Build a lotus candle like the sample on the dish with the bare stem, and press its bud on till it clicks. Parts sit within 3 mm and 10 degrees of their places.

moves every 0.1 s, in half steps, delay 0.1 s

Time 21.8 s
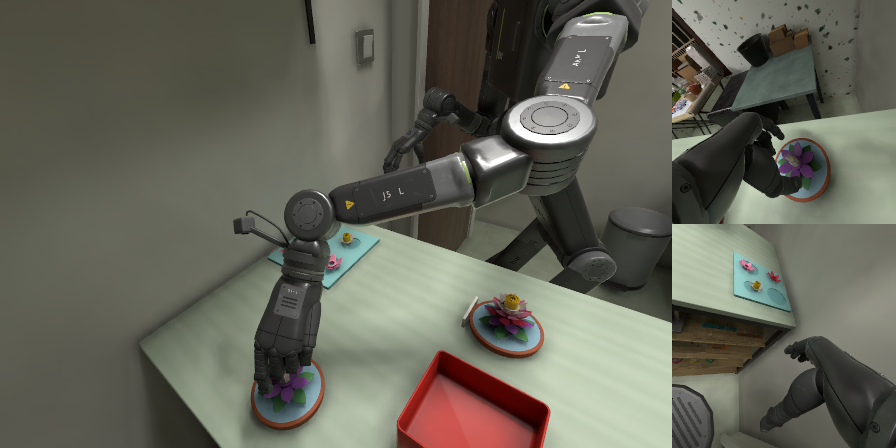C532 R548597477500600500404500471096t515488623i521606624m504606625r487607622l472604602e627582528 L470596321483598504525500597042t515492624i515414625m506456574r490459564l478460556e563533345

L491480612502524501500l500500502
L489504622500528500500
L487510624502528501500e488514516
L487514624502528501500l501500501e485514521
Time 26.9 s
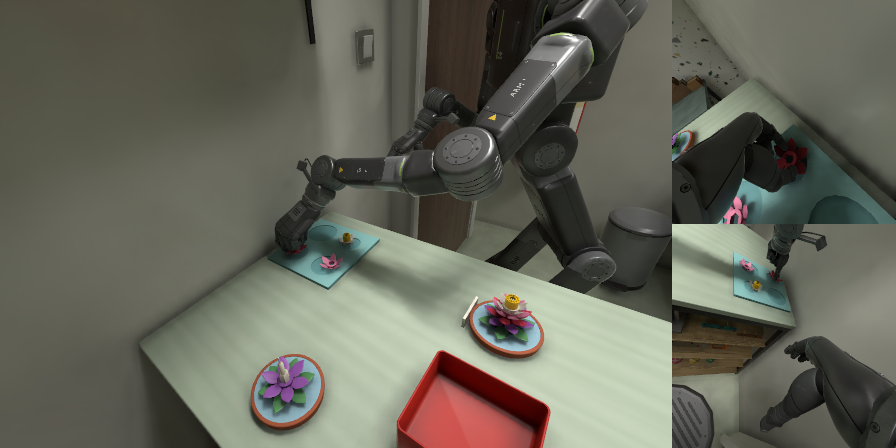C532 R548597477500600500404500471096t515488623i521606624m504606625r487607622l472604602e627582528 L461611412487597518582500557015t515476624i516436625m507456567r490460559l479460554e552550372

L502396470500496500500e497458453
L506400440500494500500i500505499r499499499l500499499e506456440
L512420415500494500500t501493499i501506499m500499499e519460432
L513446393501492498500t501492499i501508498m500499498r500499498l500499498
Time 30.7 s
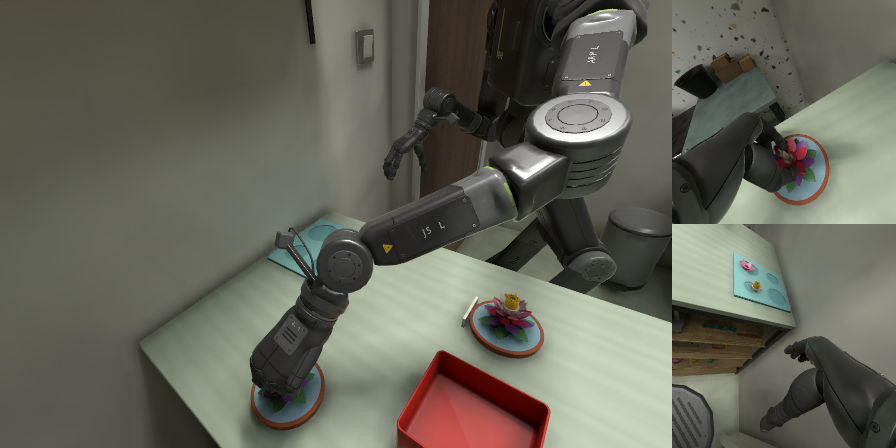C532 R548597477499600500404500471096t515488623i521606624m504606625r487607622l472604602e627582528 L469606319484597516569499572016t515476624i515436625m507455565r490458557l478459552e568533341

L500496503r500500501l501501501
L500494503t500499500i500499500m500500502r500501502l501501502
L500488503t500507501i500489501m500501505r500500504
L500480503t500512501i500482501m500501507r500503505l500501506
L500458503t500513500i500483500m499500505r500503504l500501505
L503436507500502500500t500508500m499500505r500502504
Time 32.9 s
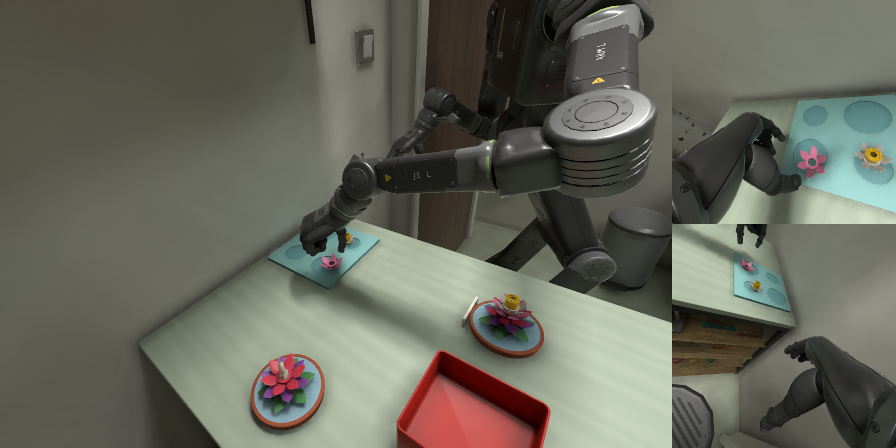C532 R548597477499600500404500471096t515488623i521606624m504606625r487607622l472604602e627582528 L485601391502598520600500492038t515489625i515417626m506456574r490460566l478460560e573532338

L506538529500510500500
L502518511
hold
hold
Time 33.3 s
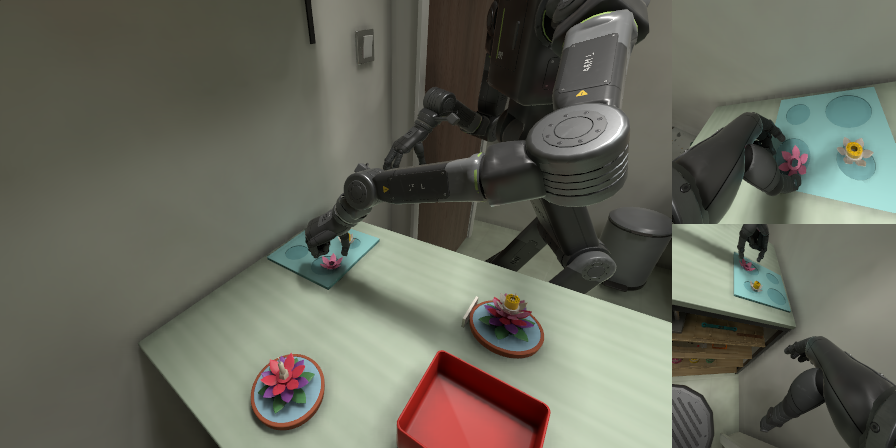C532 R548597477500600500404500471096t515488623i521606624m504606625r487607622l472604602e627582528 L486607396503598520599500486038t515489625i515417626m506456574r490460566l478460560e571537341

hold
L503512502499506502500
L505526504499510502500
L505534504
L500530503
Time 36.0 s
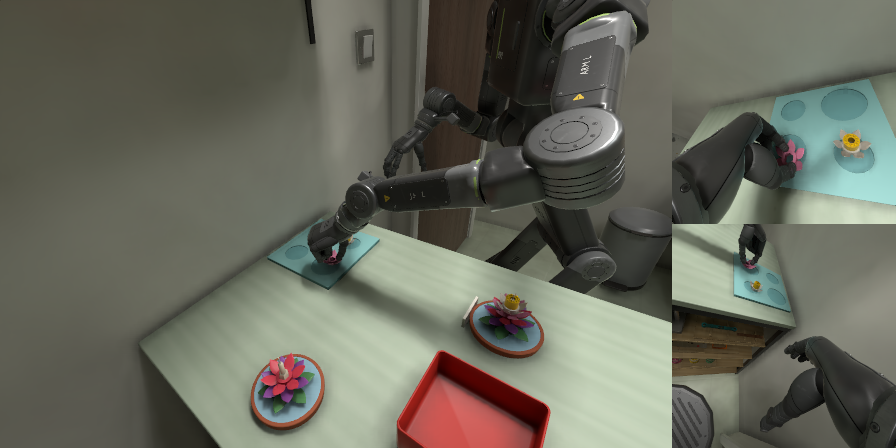C532 R548597477500600500404500471096t515488623i521606624m504606625r487607622l472604602e627582528 L487610396503598519598501482010t515472624i515438625m506456565r490460558l479459553e571537341

L488402445500486500500t501491498i502509497m500499498r500499499l500499498
L483420421501484498500t501490498i502510497
L479444399501482498500t501489497i502511496r500499499e518450471
L475464388501480498500r500498499e516458477
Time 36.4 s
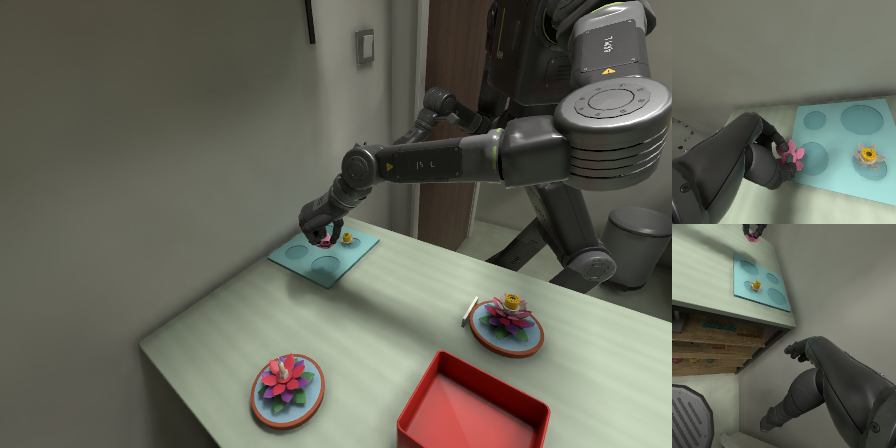C532 R548597477499600500404500471096t515488623i521606624m504606625r487607622l472604602e627582528 L484592387501598520600501490010t515472624i516438625m506455563r490459557l478458551e574528335

L475482384500480500500
L474490383500480500500
L474496383500480500500
L475498381498480499500
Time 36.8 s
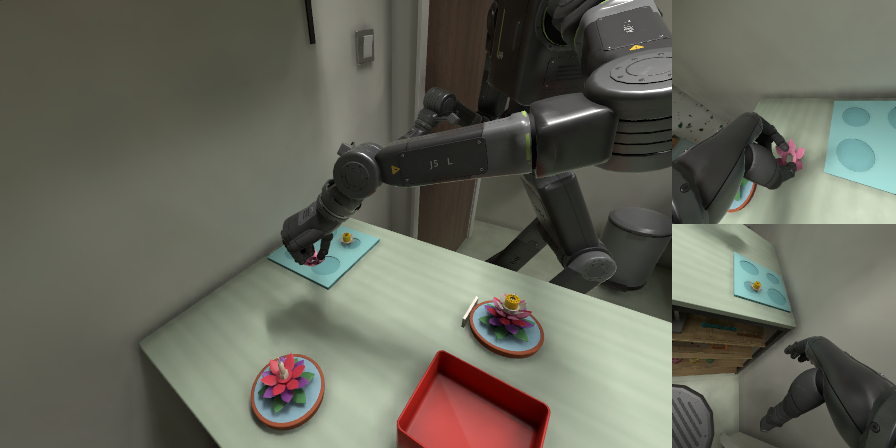C532 R548597477499600500404500471096t515488623i521606624m504606625r487607622l472604602e627582528 L479587364499598521600500504010t516471624i516438625m506455563r490457556l478458551e577522332

L475498381498480499500t501488497i502513496
L474498383499482502500
L474500383499482502500
L474502388499482502500
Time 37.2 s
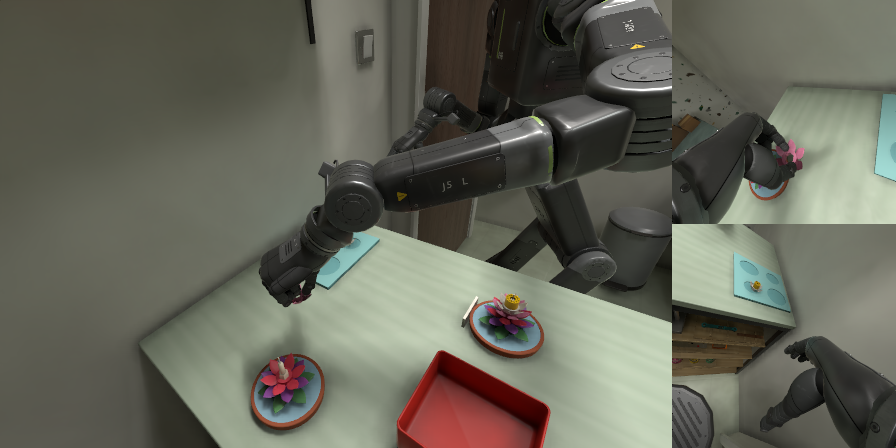C532 R548597477499600500404500471096t515488623i521606624m504606625r487607622l472604602e627582528 L474587341497598520599500516010t516471624i516438625m506455563r490457556l478458551e576522333

L479508406500484500500
L484514427500486500500
L492514460
L496508485
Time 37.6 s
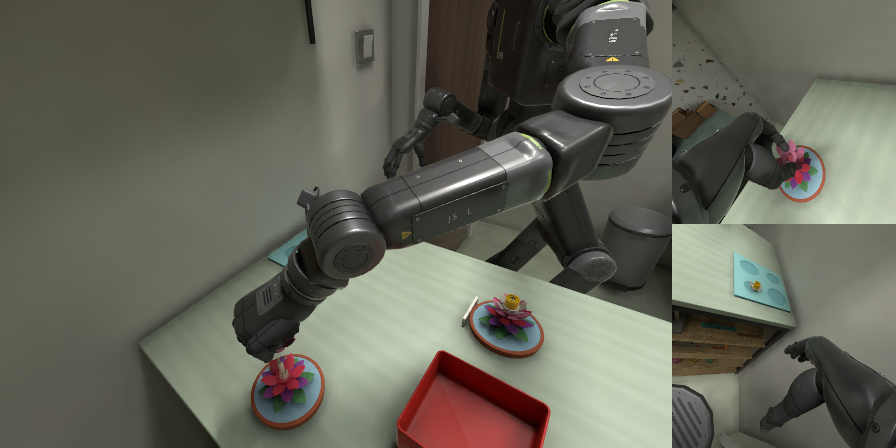C532 R548597477499600500404500471096t515488623i521606624m504606625r487607622l472604602e627582528 L470589321495598521596500527010t516472624i516438625m506455563r490457556l478458551e569526337

hold
hold
hold
L502514501497496500500
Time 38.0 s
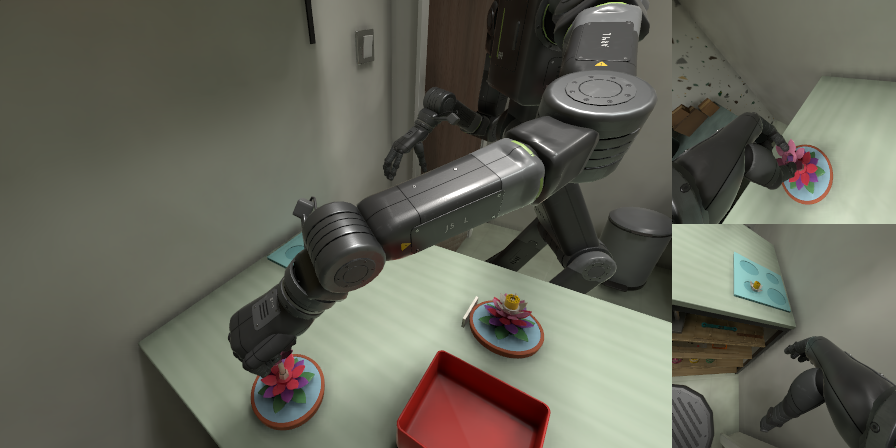C532 R548597477499600500404500471096t515488623i521606624m504606625r487607622l472604602e627582528 L469590319494598520596500528010t516472624i516438625m506455563r490457556l478458551e568527338

L502532501497494500500
L502544504
L500540503
L500532503
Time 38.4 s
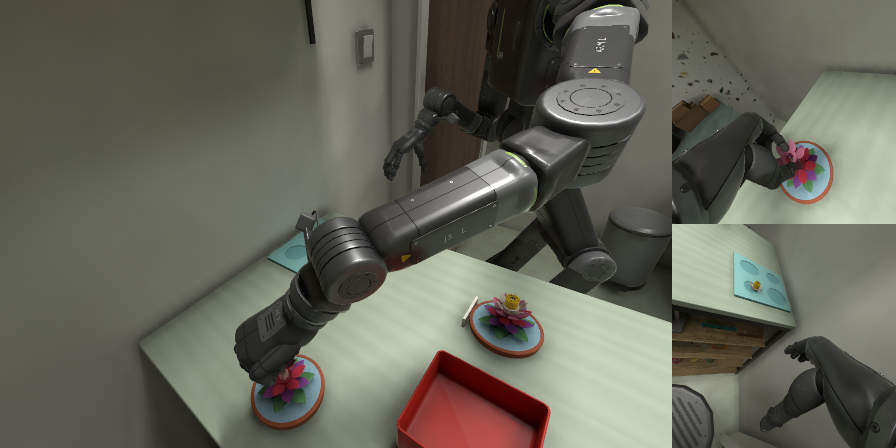C532 R548597477500600500404500471096t515488623i521606624m504606625r487607622l472604602e627582528 L469597319494598519595500531010t516472624i516438625m506455563r490457556l478458551e567529340

L500526503
L500522503
L502520504
L503512502
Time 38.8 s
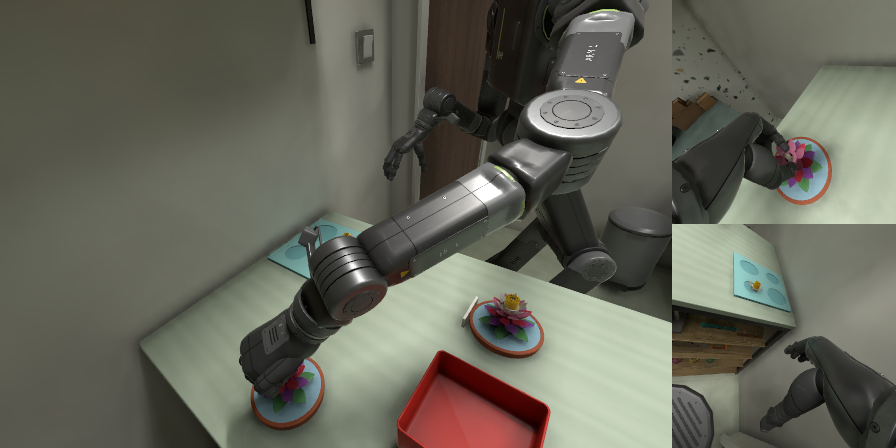C532 R548597477499600500404500471096t515488623i521606624m504606625r487607622l472604602e627582528 L469602319493598519595500531010t516472624i516438625m506455563r490457556l478458551e565532342

L502506501
hold
hold
Li501512496
L499496502t500494498i500505498m500500502r500501502l500501501
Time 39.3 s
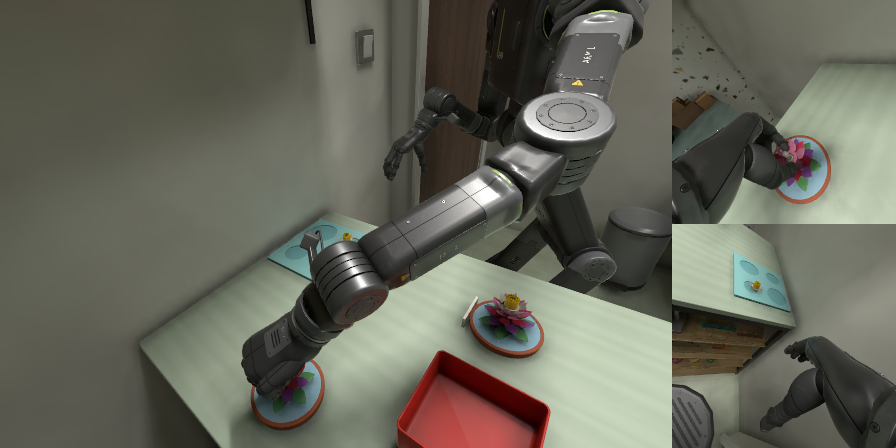C532 R548597477499600500404500471096t515488623i521606624m504606625r487607622l472604602e627582528 L469604319494598519595500531010t516472624i516438625m506455563r490457556l478458551e565533343

L500490500t499505500i499492500m500501505r500501504l501502505
L500480500t499512500i499484500m500503508r500503507l500501506
L500456503t499515501i499482501m500501509r500502508l501502507e516472477
L502436514r500501505
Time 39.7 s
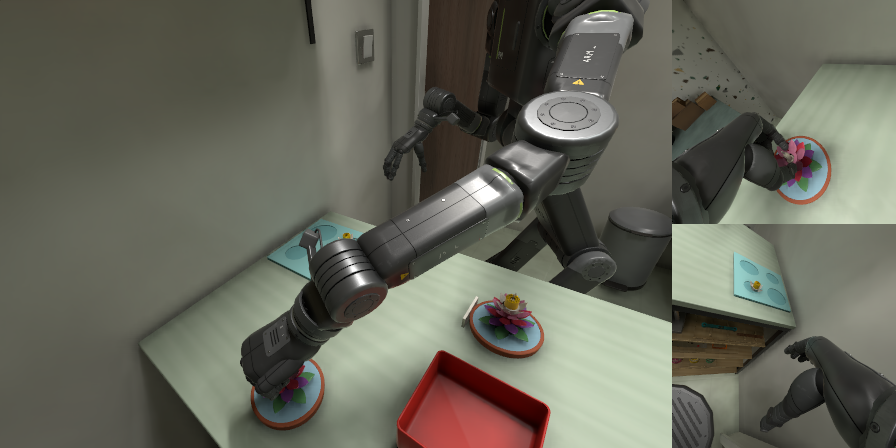C532 R548597477500600500404500471096t515488623i521606624m504606625r487607622l472604602e627582528 L469602319494598519595500531016t515475624i516432625m506457567r490459560l479460555e565532343

L511430543t500504500i500496500m500499504r500500502
L522444580497500500500r500500501l500500501
L530470605496502499500
L532490614
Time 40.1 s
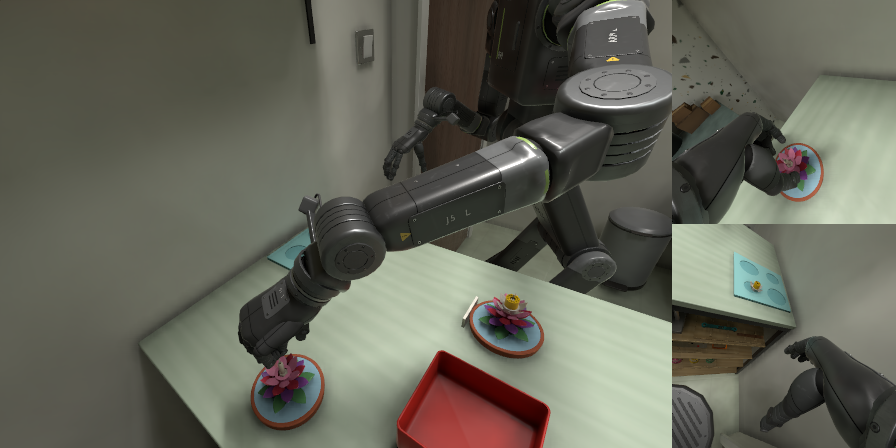C532 R548597477500600500404500471096t515488623i521606624m504606625r487607622l472604602e627582528 L470592323493598518595501531032t515485624i515421625m506457574r490460565l479461559e573524335

L529500617500500497500
L530506620498500496500
L529506617497500498500
L531508618
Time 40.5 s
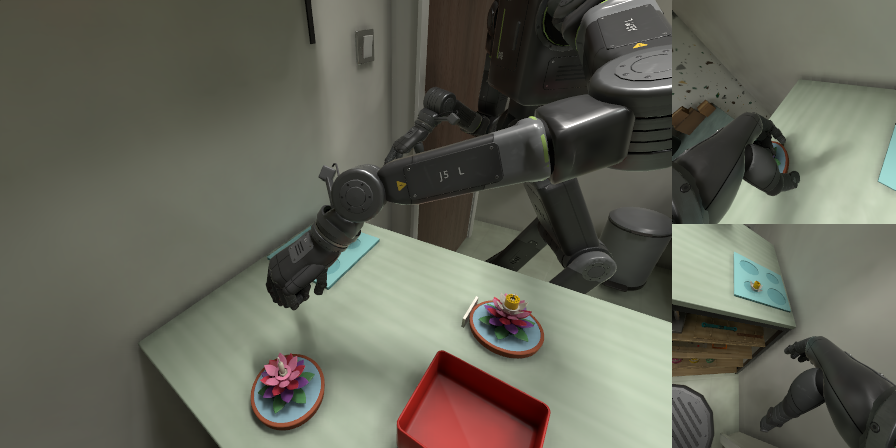C532 R548597477500600500404500471096t515488623i521606624m504606625r487607622l472604602e627582528 L477590348494599515595501530031t515485624i515421625m506457574r490460566l479461559e577521332

L530506615498500499500
L529506617497502498500
L529506617e478528521
L529506617497502498500e472530525
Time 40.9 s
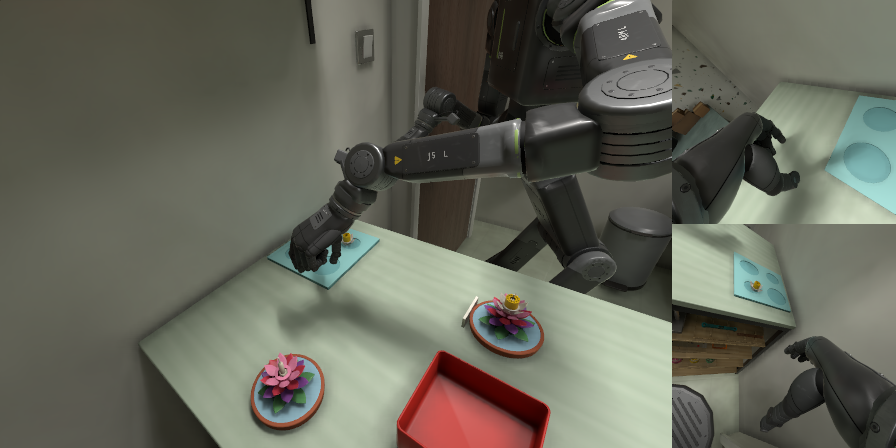C532 R548597477499600500404500471096t515488623i521606624m504606625r487607622l472604602e627582528 L483592370495599513595501530031t515485624i515421625m506457574r490460566l479461559e576526333

L530506615496500499500
L529508614496500499500
L530510613497500498500
L529514610497502498500
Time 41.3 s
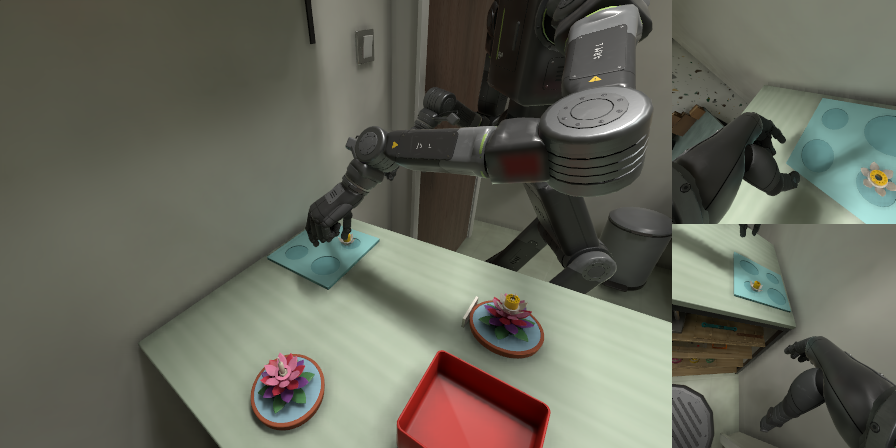C532 R548597477500600500404500471096t515488623i521606624m504606625r487607622l472604602e627582528 L489593392496599511595501530031t515485624i515421625m506457574r490460566l479461559e571533339

L529520604497502498500
L524528596497500498500e468544555
L520538576497500498500
L513544554
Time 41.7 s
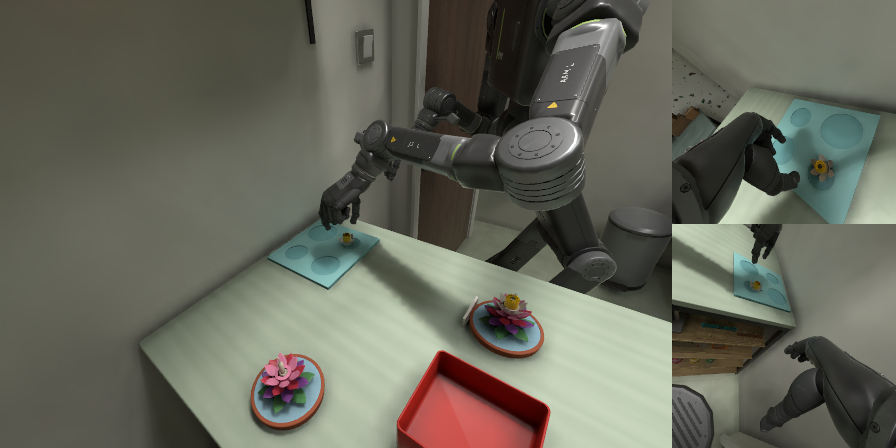C532 R548597477499600500404500471096t515488623i521606624m504606625r487607622l472604602e627582528 L495597412497600509596500529031t515485624i515421625m506457574r490460566l479461559e564543350

L509534529
L505518511
hold
hold
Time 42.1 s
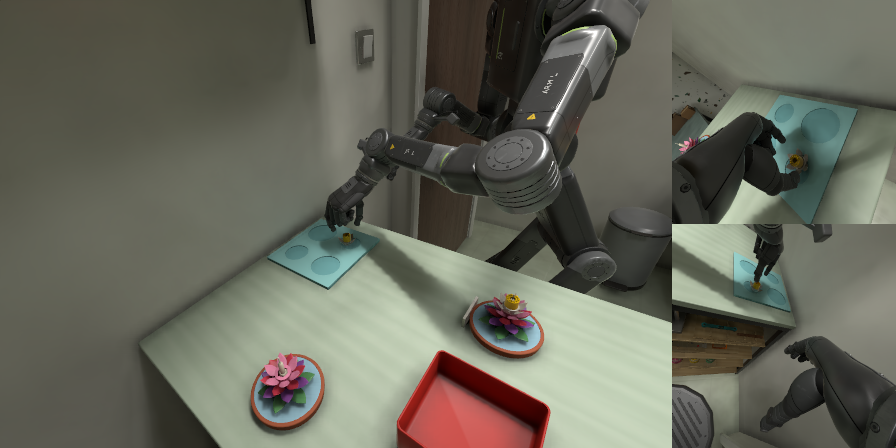C532 R548597477500600500404500471096t515488623i521606624m504606625r487607622l472604602e627582528 L497604419498600508596500529031t515485624i515421625m506457574r490460566l479461559e563547355

L499498502
hold
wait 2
L500512503
L500526503500498500500
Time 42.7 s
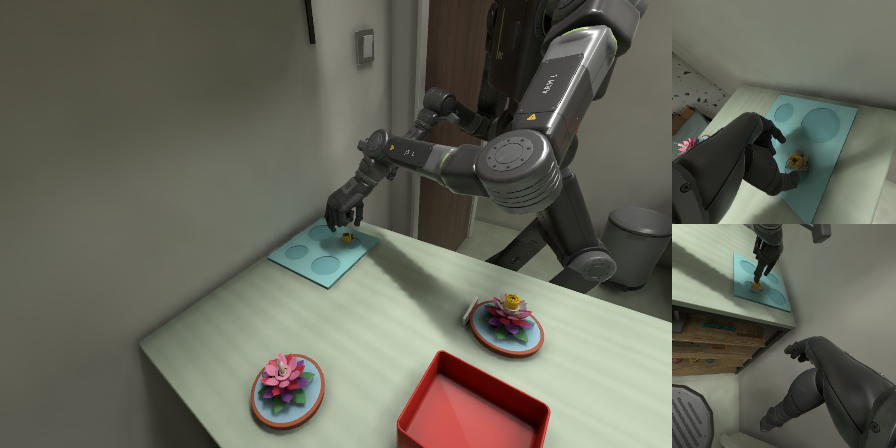C532 R548597477499600500404500471096t515488623i521606624m504606625r487607622l472604602e627582528 L496604419498600508596500529031t515485624i515421625m506457574r490460566l479461559e563547355

L500536503
L499530502502498501500
L500520500
hold
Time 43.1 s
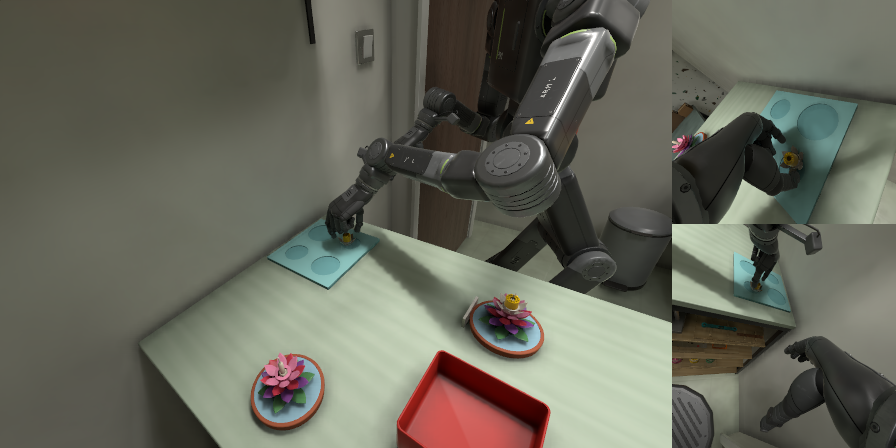C532 R548597477500600500404500471096t515488623i521606624m504606625r487607622l472604602e627582528 L496610419498600508595500530031t515485624i515421625m506457574r490460566l479461559e564550357

hold
hold
Lt500494500i500505500
Lt500489500i500511500
Lt500488500i500512500
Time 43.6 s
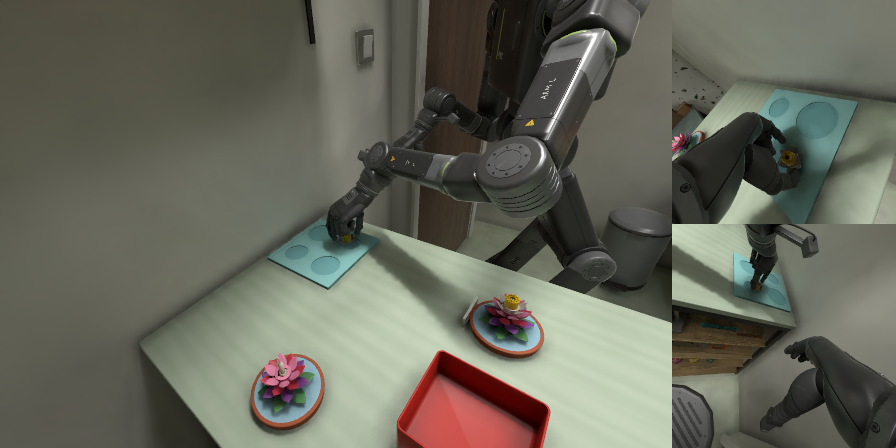C532 R548597477499600500404500471096t515488623i521606624m504606625r487607622l472604602e627582528 L496611419497600509595500530028t515483624i515423625m506457574r490460566l479461559e564550357

Lt500490500i500512500
Lt500491500i500512500
Lt500491500i500508500
Lt500497500i501505500
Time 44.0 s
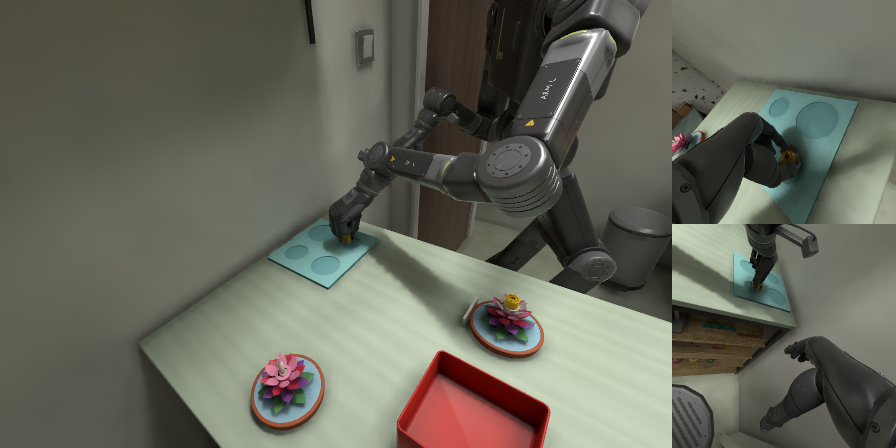C532 R548597477500600500404500471096t515488623i521606624m504606625r487607622l472604602e627582528 L496611419497600509595500530008t515470624i515438626m506457574r490460566l479461559e564550357

Li501504499m500500499
Lt501494498i501509497m500500497r500500498l500500498
Lt502488496i502513495r500500497l501500497
Lm500500497
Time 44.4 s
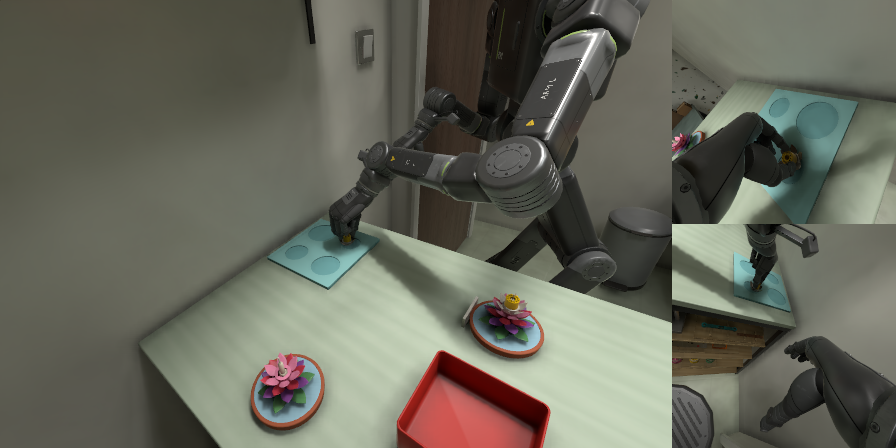C532 R548597477499600500404500471096t515488623i521606624m504606625r487607622l472604602e627582528 L496611419497600509595500530007t515470625i516440625m506456573r490460565l479461558e564550357

Lt502485496i502513496m500500497r500500497l501499497
Lm500500497r500500497
Lm500500497l500500498
Lt501487496m500500497r500500497l500500498
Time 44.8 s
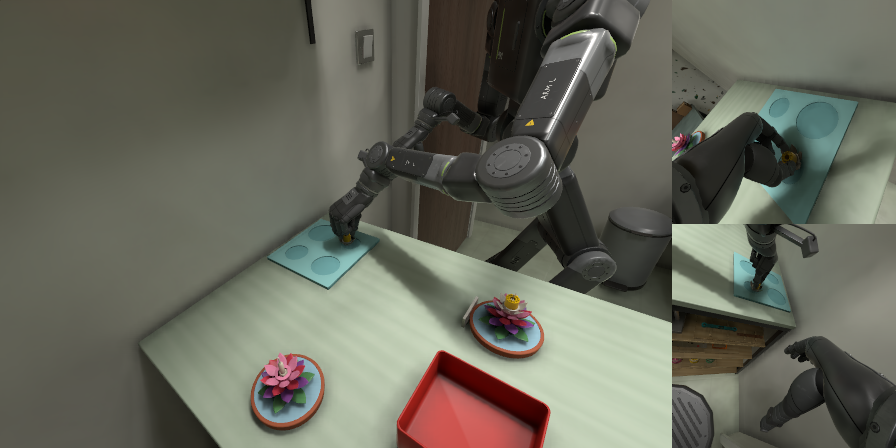C532 R548597477499600500404500471096t515488623i521606624m504606625r487607622l472604602e627582528 L496611419497600509595500530006t515469624i516440626m506456569r490460561l479460555e564550357

L500494503
L500472503500498500500m500500497r500499497l500499498
L498446499500496500500
L495416487500494500500m500500497l500499498
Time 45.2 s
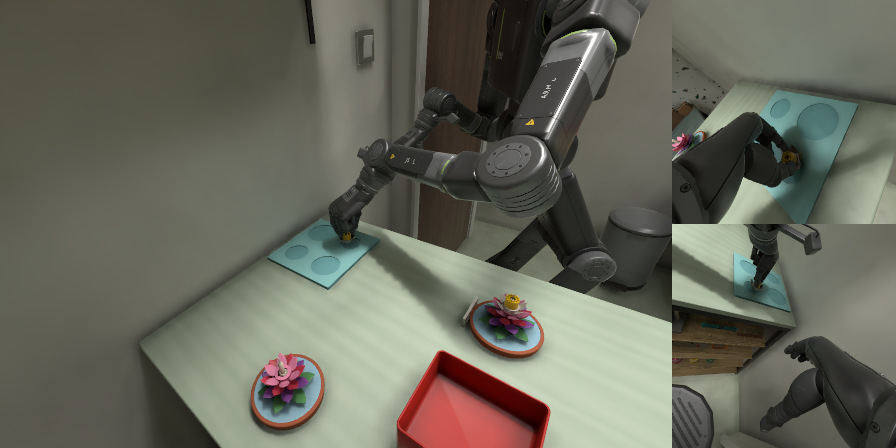C532 R548597477500600500404500471096t515488623i521606624m504606625r487607622l472604602e627582528 L496608419497600509595500531006t515469624i516440626m506456566r491460558l479460553e564550357

L492402470498490499500t502486496r499499499e487456473
L486404443498488499500
L478422420498486499500m500499499r499499499l500499499
L474446400498484499500
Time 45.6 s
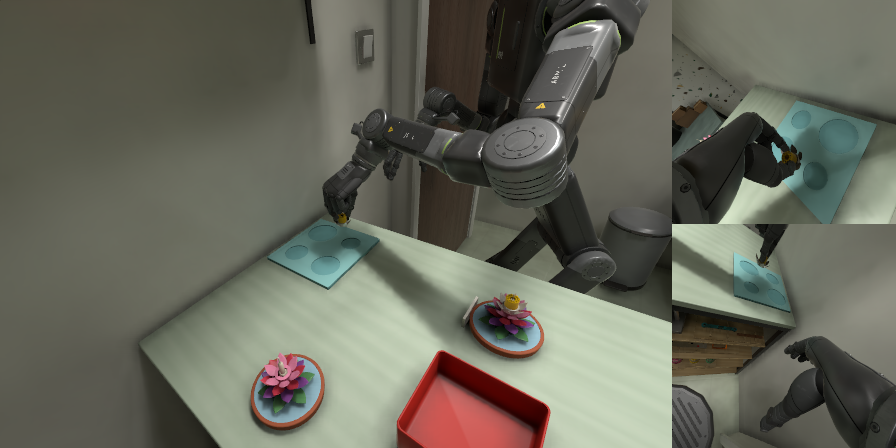C532 R548597477499600500404500471096t515488623i521606624m504606625r487607622l472604602e627581528 L494591411497600508593500537006t515469624i516440626m507456564r490459557l478459551e562543352

L471466390500482500500
L470482385500482500500r500498499
L469492382500484500500
L468496383498484499500e525462466
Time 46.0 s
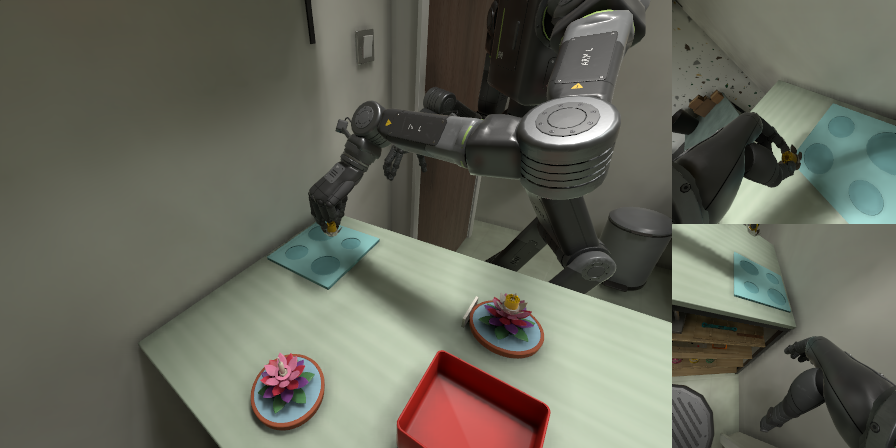C532 R548597477500600500404500471096t515488623i521606624m504606625r487607622l472604602e627581528 L488585390496600507588500548007t515469624i516440626m507455563r490457556l478458551e567534342

L468498383498484499500
L468498383500484500500
L470498385500484500500
L471496383498484499500
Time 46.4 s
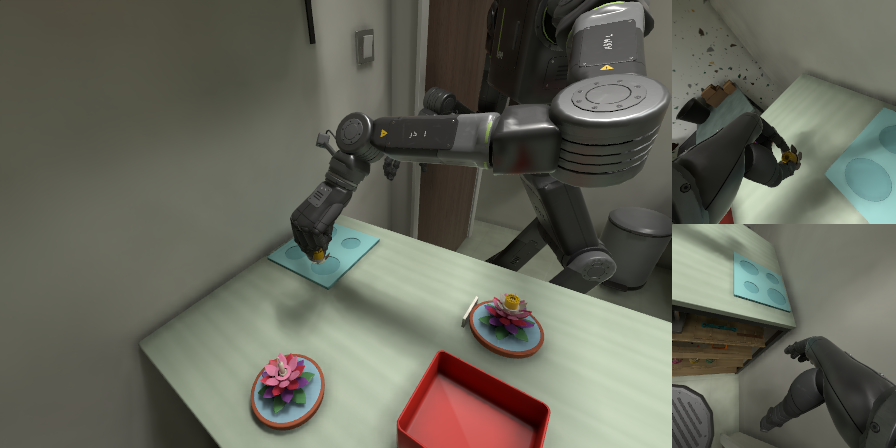C532 R548597477499600500404500471096t515488623i521606624m504606625r487607622l472604602e627581528 L482585366496600507582499557007t515469624i516440626m507455563r490457555l478458550e571528337

L468496386498484499500
L468498383499484502500
L467498385499484502500
L470498385500484500500
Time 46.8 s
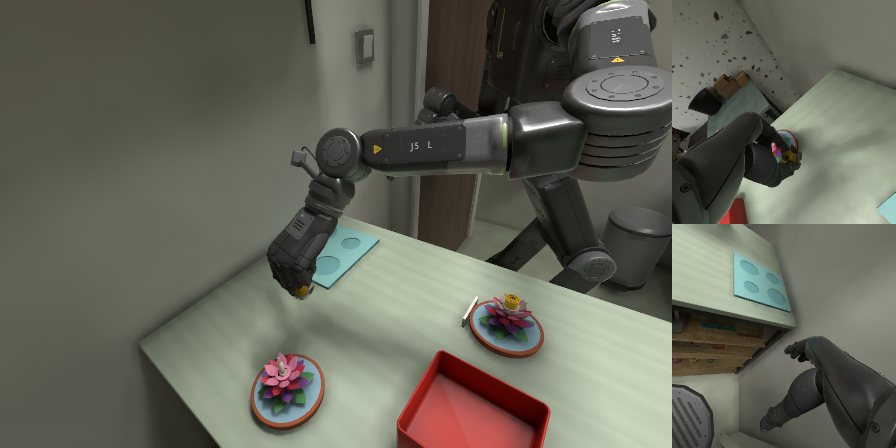C532 R548597477499600500404500471096t515488623i521606624m504606625r487607622l472604602e627581528 L476585343496600507576499565007t515469624i516440626m507455563r490457555l478458550e573526335

L471500390500486500500e477498511
L474508405497488500500
L481514427497490500500
L489514460
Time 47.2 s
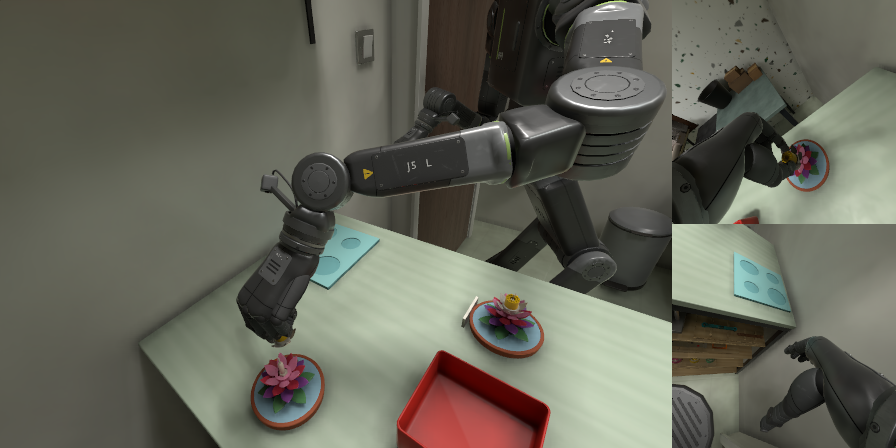C532 R548597477500600500404500471096t515488623i521606624m504606625r487607622l472604602e627582528 L470586323496600506570498572007t515469624i516440626m507455563r490457555l478458550e569526337

L495506487
hold
hold
hold
